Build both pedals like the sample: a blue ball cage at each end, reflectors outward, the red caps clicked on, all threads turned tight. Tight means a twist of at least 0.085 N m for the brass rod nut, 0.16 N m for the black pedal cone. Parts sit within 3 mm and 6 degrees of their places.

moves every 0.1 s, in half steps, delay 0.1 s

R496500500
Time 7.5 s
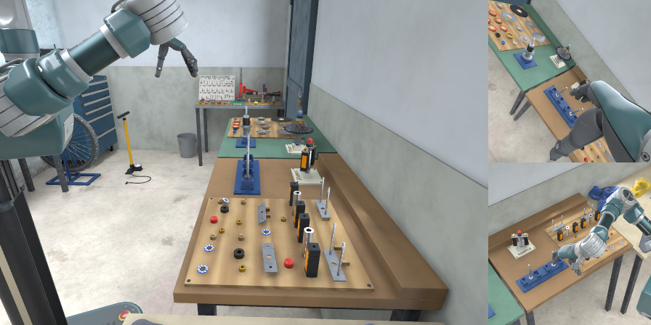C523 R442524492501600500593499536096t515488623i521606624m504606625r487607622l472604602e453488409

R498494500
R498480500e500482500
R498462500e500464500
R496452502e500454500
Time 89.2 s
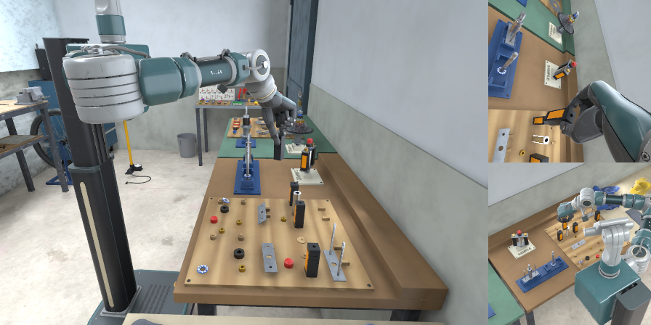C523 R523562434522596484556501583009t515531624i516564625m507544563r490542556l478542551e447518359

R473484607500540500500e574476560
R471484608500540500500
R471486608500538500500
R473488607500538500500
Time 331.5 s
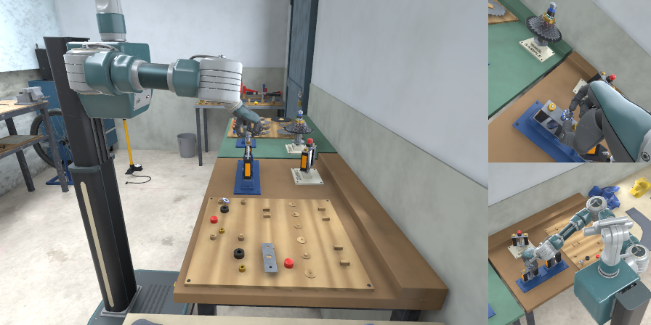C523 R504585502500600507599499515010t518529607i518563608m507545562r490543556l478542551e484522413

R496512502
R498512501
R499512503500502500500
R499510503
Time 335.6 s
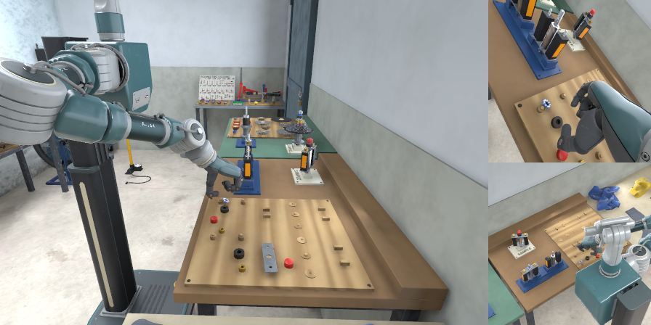C523 R485603421500600500588500547021t517522607i517572607m506544574r490540566l478539559e419522348

R497536499498500501500e509516505
R499518503e502510499
Re503502501
hold
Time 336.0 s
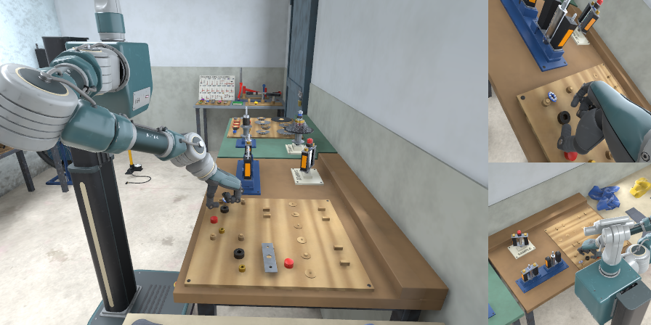C523 R485610420500600499588500548021t517522607i517572607m506544574r490540566l478539559e421524349

hold
R498500501
R498504501
R498508501
R499512503
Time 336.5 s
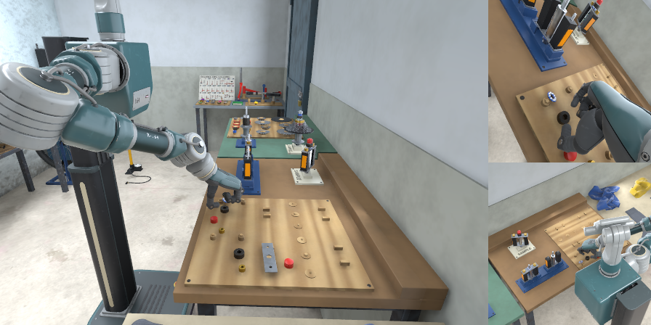C523 R485610420500600499588500547021t517522607i517572607m506544574r490540566l478539559e422524349

R499512503501498497500
R499512503
R496510502500500500500
R499508503
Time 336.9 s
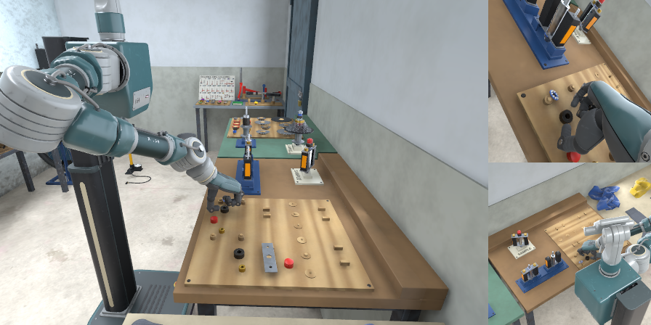C523 R485613420501600500588499548021t517522607i517572607m506544574r490540566l478539559e422525349

R499506503
hold
hold
hold
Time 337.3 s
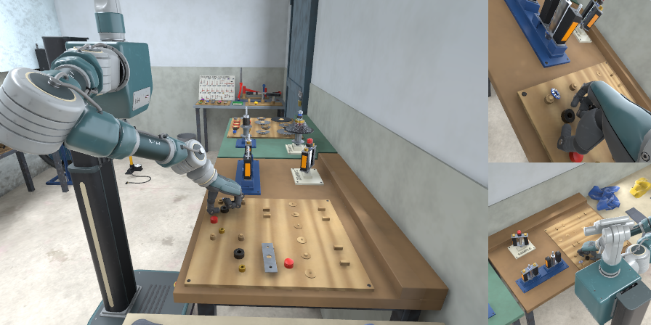C523 R485615420500600500588500548021t517522607i517572607m506544574r490540566l478539559e423526349

Rt500504500i500497500
R499500503t500505500i500495500
hold
Ri500495501
Rt500501500i500495501
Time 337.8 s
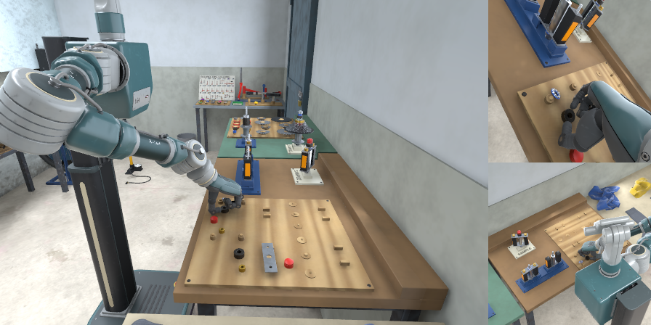C523 R485615420500600500588500548014t517527607i517567607m506544574r490540566l478539559e423526349

R496500502t501502500i501495500
Rt501503500i501494500
Rt500500499i500499499
Rt500502499i501497498m500500499r500500499
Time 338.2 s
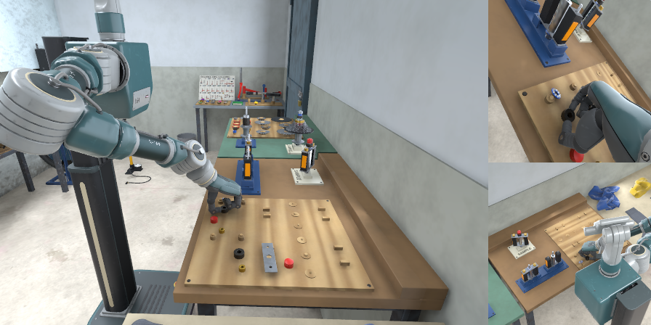C523 R485615420500600500588500548010t518528607i518562609m506543574r490540566l478539559e423526349

Rt500505497i501494496m500500497r500500497l501500498
Rt500507497i501493496
Rm500500497r500500497l501500497
Rt500507497i502491496m500500497r500500497
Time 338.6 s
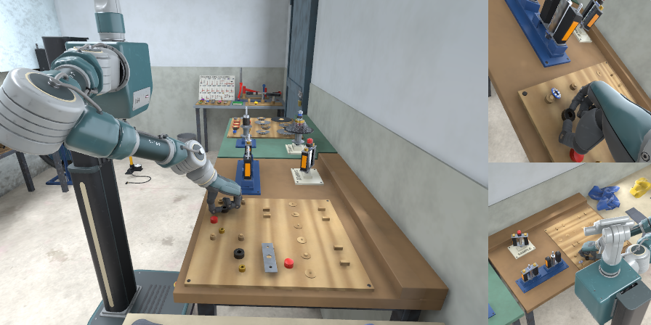C523 R485615420500600500588500548009t518529606i518563608m506544571r490540563l479540557e423526349

Rm500500497r500500497l501500498
Rm500500497r500500497l500500498
R499494503
R499478503m500500497r500501497l500500498
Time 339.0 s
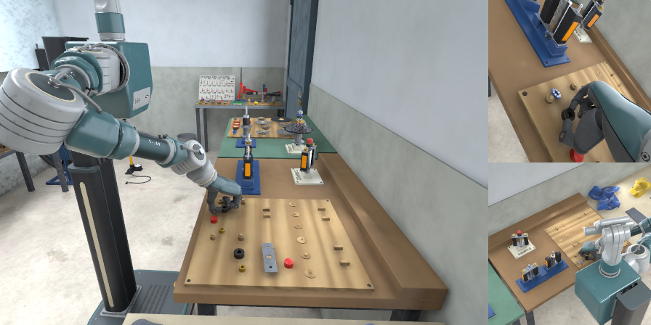C523 R485615420500600500588500548008t518530606i518563608m507544568r490540560l479540554e423526349

R499456507500498500500
R500430515500494500500m500500497l500501498
R504412529500488500500
R510408550500478500500m500501498r499501499
